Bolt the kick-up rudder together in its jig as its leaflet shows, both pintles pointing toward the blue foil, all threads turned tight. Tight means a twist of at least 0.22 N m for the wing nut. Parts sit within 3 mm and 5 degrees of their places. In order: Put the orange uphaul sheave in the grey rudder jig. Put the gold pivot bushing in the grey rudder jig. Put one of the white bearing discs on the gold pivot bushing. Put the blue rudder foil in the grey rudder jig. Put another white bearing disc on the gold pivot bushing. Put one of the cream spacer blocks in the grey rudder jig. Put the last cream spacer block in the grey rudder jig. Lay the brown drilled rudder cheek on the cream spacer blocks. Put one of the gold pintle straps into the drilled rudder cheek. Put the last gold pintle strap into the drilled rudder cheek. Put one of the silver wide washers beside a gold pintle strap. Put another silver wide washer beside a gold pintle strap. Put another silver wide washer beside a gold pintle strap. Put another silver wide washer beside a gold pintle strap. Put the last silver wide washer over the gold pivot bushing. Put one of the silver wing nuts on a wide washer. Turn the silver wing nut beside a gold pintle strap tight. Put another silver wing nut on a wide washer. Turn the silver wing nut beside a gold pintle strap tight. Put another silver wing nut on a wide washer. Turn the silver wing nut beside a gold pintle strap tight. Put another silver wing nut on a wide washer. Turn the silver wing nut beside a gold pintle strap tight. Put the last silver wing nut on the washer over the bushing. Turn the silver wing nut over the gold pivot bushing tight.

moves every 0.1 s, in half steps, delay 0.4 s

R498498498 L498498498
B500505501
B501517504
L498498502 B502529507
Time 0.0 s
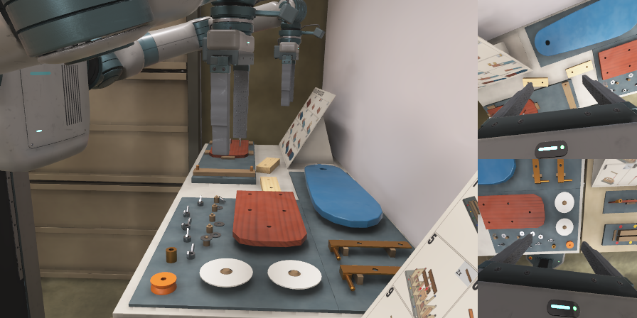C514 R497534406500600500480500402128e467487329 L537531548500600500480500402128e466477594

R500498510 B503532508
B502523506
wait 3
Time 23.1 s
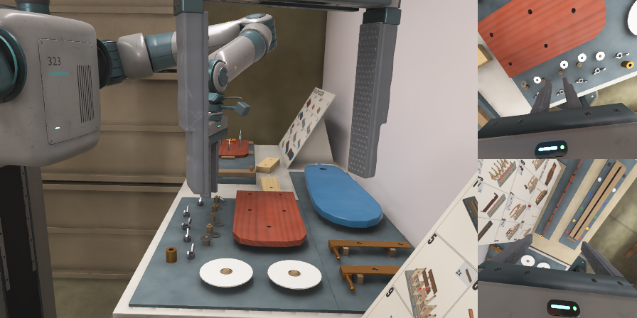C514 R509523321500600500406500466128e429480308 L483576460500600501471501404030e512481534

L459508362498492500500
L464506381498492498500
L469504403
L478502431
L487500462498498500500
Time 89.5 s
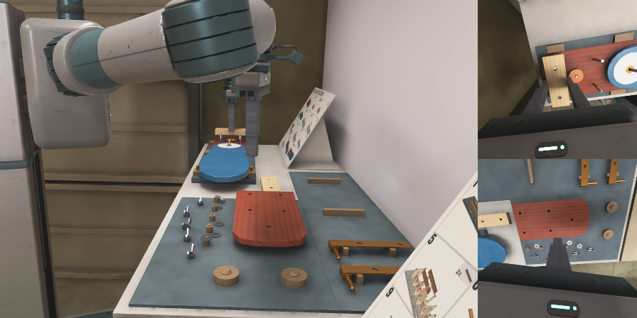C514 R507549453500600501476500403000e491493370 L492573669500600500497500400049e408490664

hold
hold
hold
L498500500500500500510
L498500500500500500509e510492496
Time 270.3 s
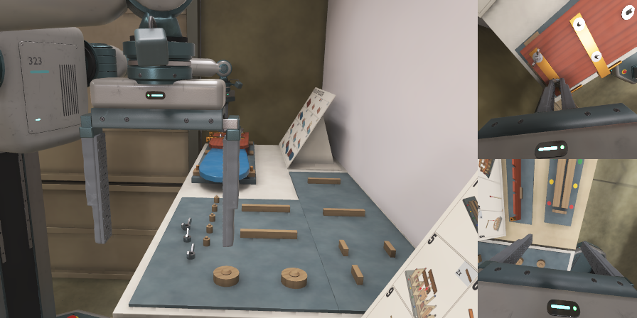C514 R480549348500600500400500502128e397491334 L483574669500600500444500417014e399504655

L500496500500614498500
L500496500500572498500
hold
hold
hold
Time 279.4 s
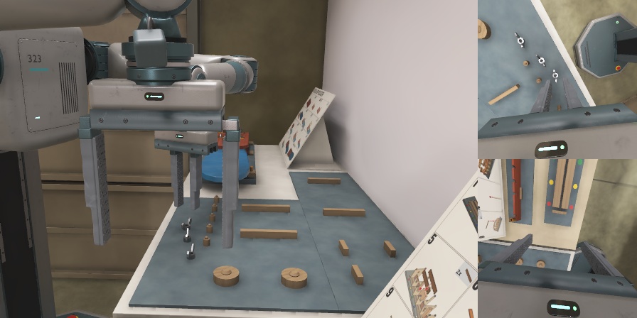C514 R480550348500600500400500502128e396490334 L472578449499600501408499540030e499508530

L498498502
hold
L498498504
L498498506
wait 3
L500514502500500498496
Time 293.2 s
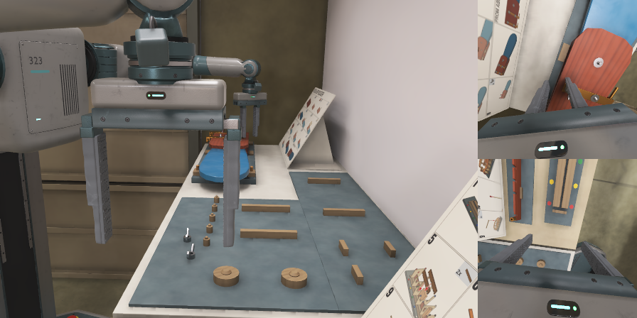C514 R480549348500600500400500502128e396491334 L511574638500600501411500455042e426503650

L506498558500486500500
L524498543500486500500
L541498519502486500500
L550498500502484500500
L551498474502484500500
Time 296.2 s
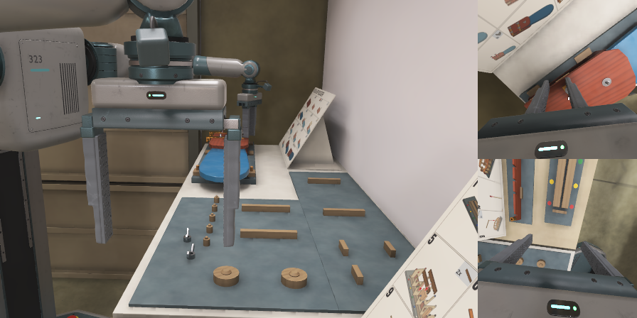C514 R480549349500600500400500502128e397491334 L510575643500600500451500413042e425502650

L499498486
hold
hold
L498496498500500500460
L496496500500500500460
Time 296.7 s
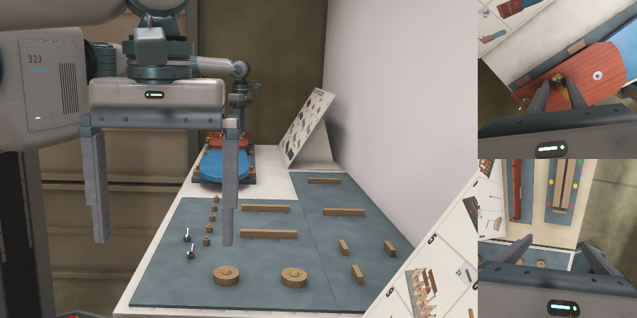C514 R480549348500600500400500502128e396491334 L501575641500600500459500409043e416502653

L496496498500500500470
hold
L496498498500506500500
L496498498500546500500e504506500
L496498498500590500500
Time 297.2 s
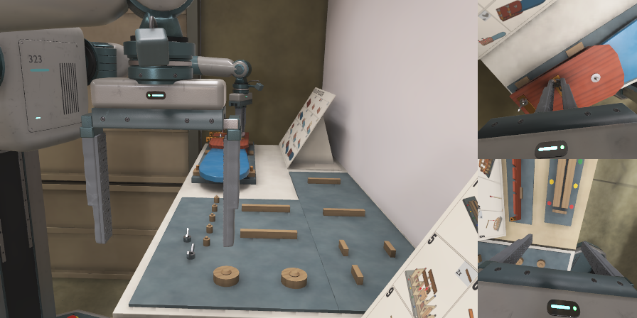C514 R480549348500600500400500502128e397491334 L502574640500600500459500409014e417502653

L496498498500628500500
L496498498500648500500
L496498498500656500500
Re506500502 L498498498500658500500e506504498
L498498498500660500500
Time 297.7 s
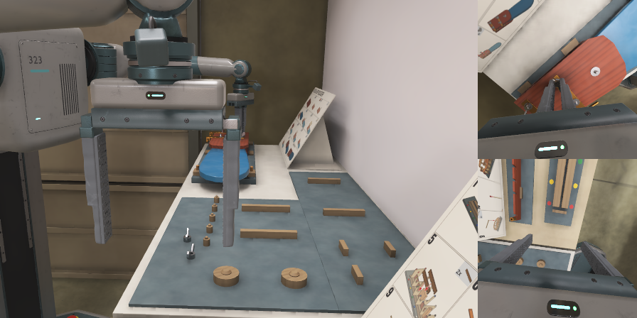C514 R480549348500600500400500502128e397492334 L502574640500600500438500422014e417502653

L498498496500654500500
L498498496500616500500
hold
L496498498500534500500
hold
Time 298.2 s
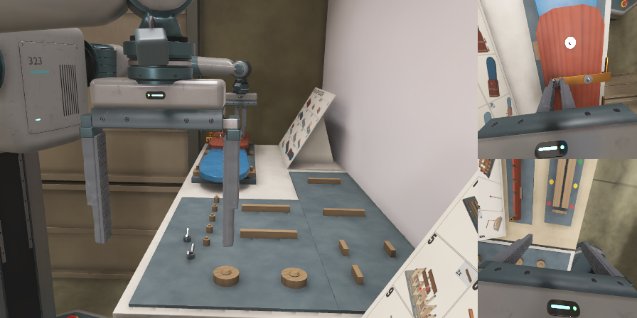C514 R480549348500600500400500502128e397492334 L502574640500600500400500510014e417502653

hold
hold
hold
hold
hold
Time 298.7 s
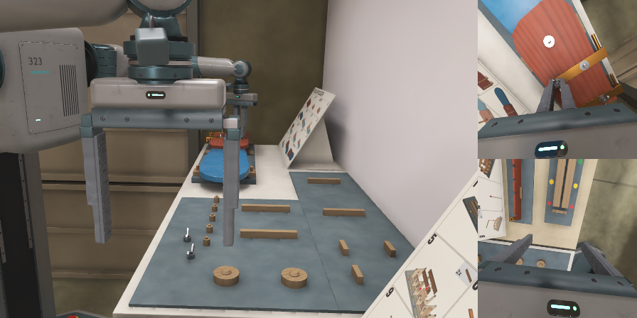C514 R480549348500600500400500502128e397492334 L502574640500600500412500547015e417502653

hold
L498498498500550500500
L498498498500588500500
L498498498500590500500
L498498498500564500500
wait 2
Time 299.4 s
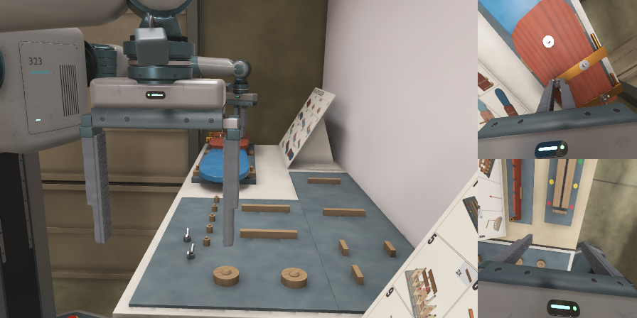C514 R480549348500600500400500502128e397492334 L502574640500600500413500550015e417502653

hold
hold
hold
hold
hold
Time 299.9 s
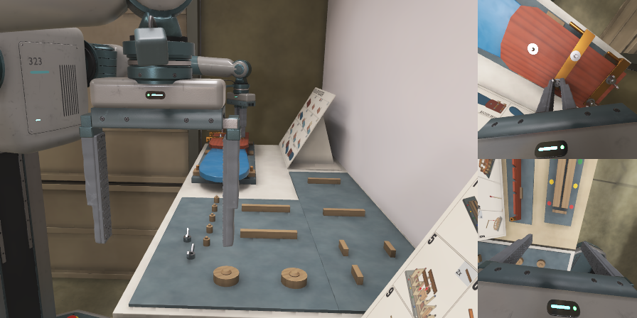C514 R480549348500600500400500502128e397492334 L502574640500600500438500578016e417502653

hold
hold
hold
hold
hold
hold
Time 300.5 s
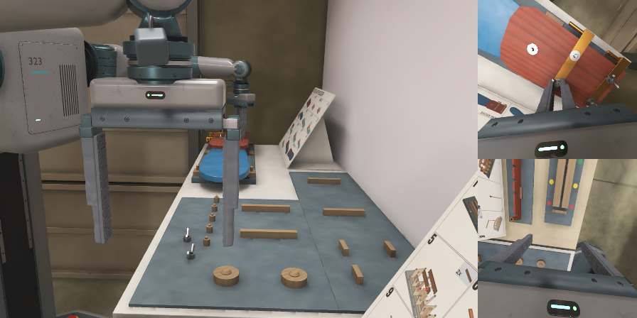C514 R480549348500600500400500502128e397492334 L502574640500600500438500579015e417502653

hold
L498498498500504500519
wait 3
L496492500
L496472500
L496452494
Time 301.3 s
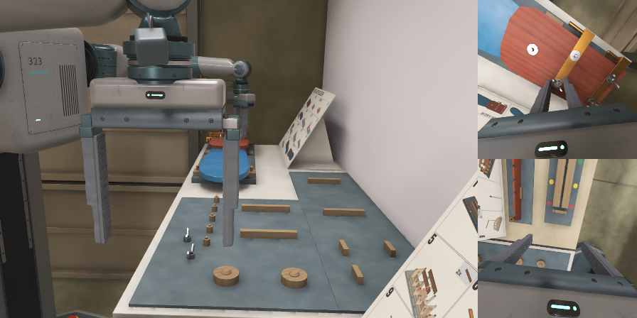C514 R480549348500600500400500502128e397492334 L502575640500600500439500579032e418502652

L493434468500496500500
L490430438500492500496
L486446399500486500500
L483470373500484500500
L479490357500482500500
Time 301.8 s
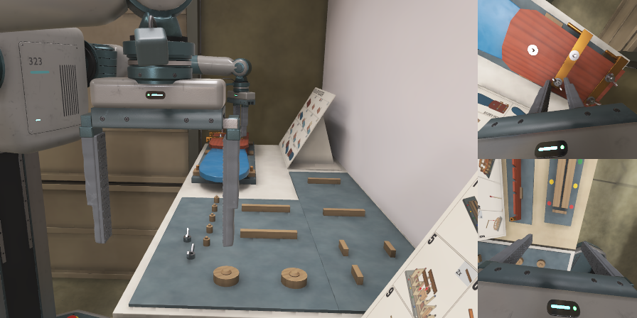C514 R480549348500600500400500502128e397492334 L502572640500600500440500580034e417502653

L477504351500480500500
L477508347498480500500
L476510345498478500500
L478510345498480500500
L476512345498480502500e583506469
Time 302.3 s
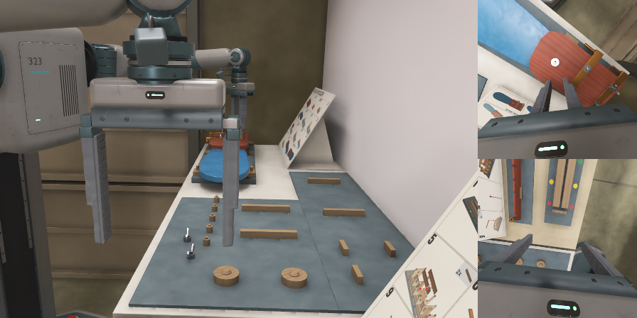C514 R480549348500600500400500502128e397492334 L500563623500600500434500575030e420501652

Re504498502 L475512347498480502500e593500463
L477512347498480502500e602500456
Re504500502 L477512347498478500500e608498446
L477512347498478500500
L477510347498478500500
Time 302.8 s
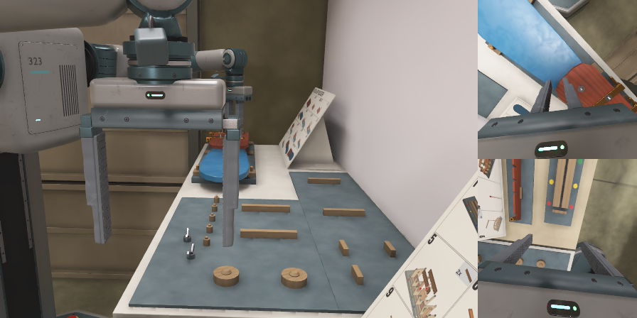C514 R480549348500600500400500502128e397492334 L496565594500600501424500565030e431502648

L477508347500480500500
L475510347500480500500
L475512347500480500500
L475512347498480500500
L475512347498480500500e615504376
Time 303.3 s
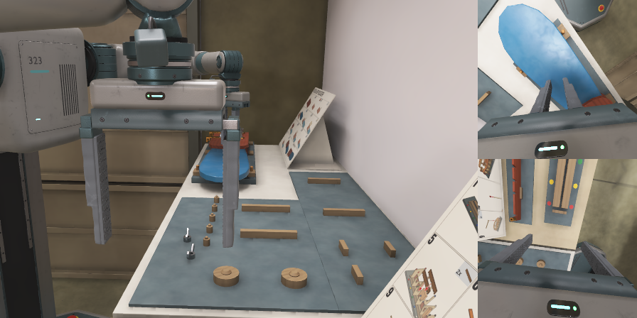C514 R480549348500600500400500502128e396491334 L492568564500600500416500554030e450502639

L477510347498480500500e609502364
L477512347498480500500
L477510347498480500500
L477512347498480500500
L477512347498478500500
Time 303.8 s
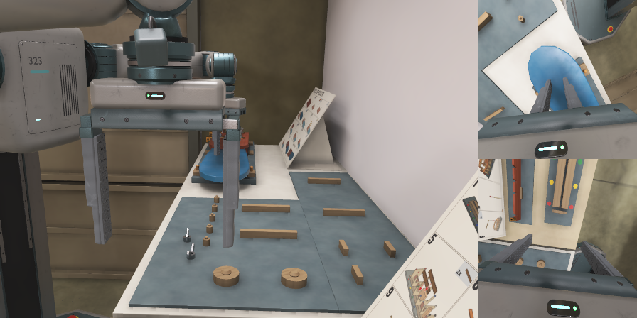C514 R480549348500600500400500502128e396491334 L488570535500600501409500542030e474503619

L475512347498478500500
L475512347498478500500e552508340
Re506498502 L475512349498480500500e540508337
L477510349498480500500
L477510349498480500500
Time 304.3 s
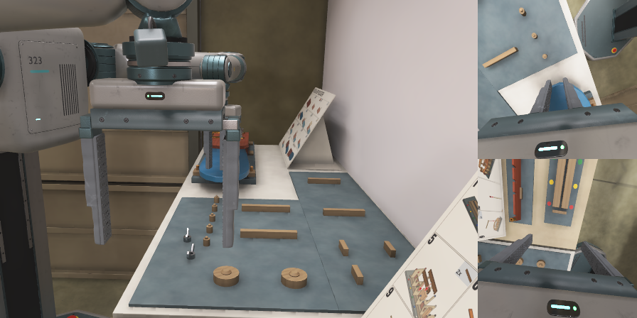C514 R480549348500600500400500502128e396491334 L484573506500600501404500529030e492505590

L477512349498480498500
L477512349498480498500
L477512349498480498500
L477512351498480500500
L479510359498480500500
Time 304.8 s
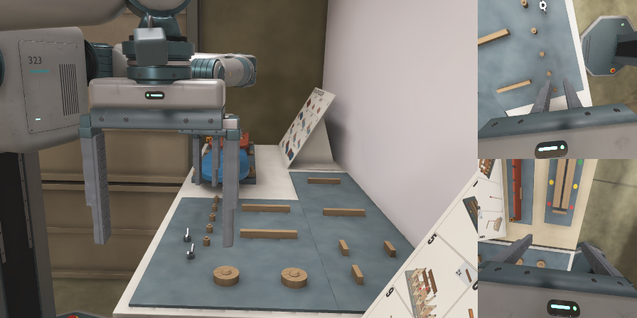C514 R480549348500600500400500502128e396491334 L480575477499600501401499516030e500506559

L481508371498482500500e475506373
L484506395498486498500
L489504422498490498500
L494502452
hold
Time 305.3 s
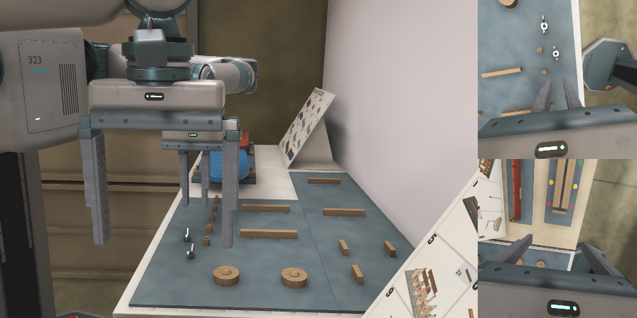C514 R480550348500600500400500502128e396491334 L476578448500600501400500502030e499509530

hold
hold
hold
L498498502
hold
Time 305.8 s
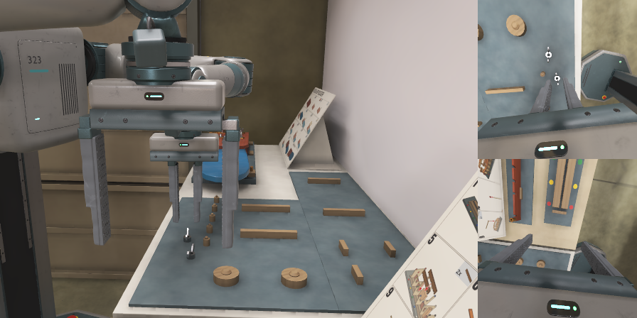C514 R480549348500600500400500502128e396491334 L474579433500600501400500496030e495509515

hold
L500500506
L500500508
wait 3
L498498502
hold
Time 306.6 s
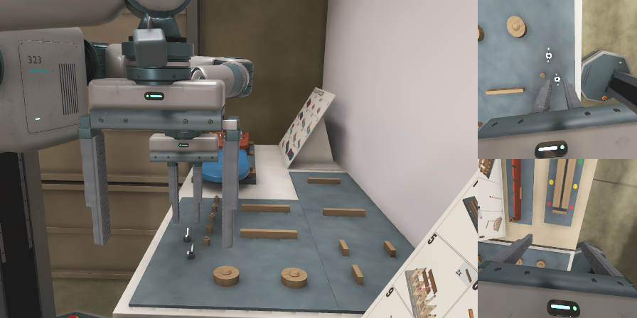C514 R480549348500600500400500502128e396491334 L474579433500600500400500495030e495510515

L498498502500500500496
L498508502
L500522502
L500538502
L500548502498498500500
L498548502
L498542502
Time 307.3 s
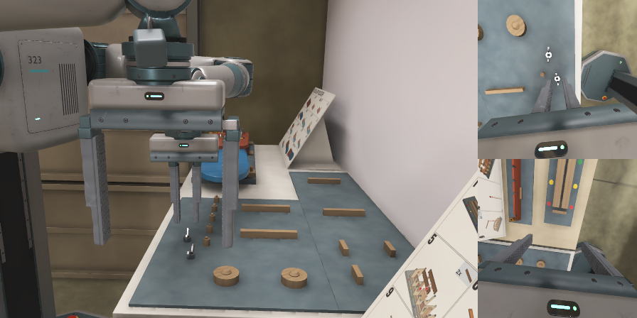C514 R480549348500600500400500502128e396491334 L474580433500600500400500495026e495510515

L498528502500500500500
hold
hold
hold
hold
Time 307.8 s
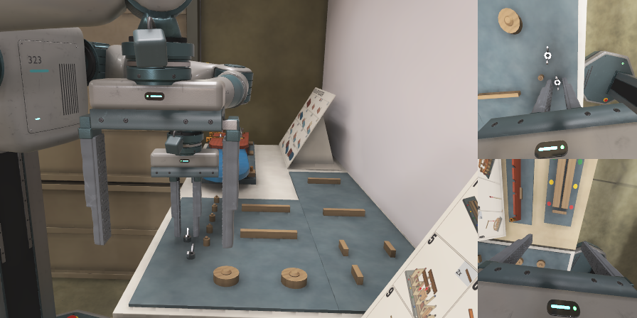C514 R480549348500600500400500502128e396491334 L474588433500600500400500495026e495515516

L500498502500500500474
hold
hold
L498498502
L498496502
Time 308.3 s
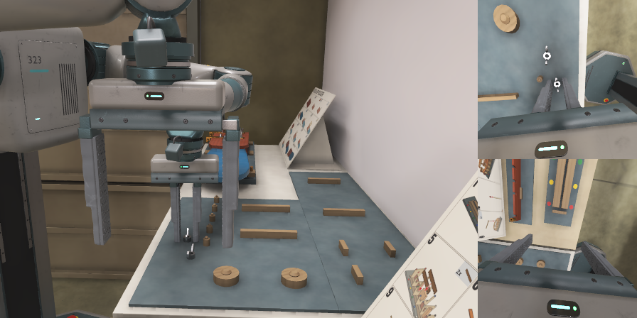C514 R480549348500600500400500502128e396491334 L474590433500600500400500495026e494516515

L498480502
L498458504
L499434520498496500500
L500418546500494500500
L505424582500488500500e523456573
L508442614500482500500e526464603
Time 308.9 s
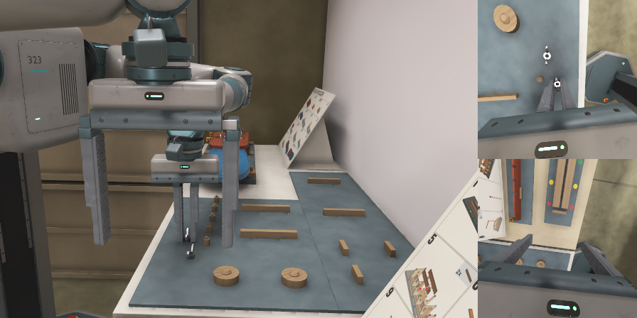C514 R480549348500600500400500502128e396491334 L474590433500600500400500495015e494516515

L507464638500478502500e525480629
L509480650500476502500e519488639
L506488654502476502500
L506490656502476502500
L506492656502476502500
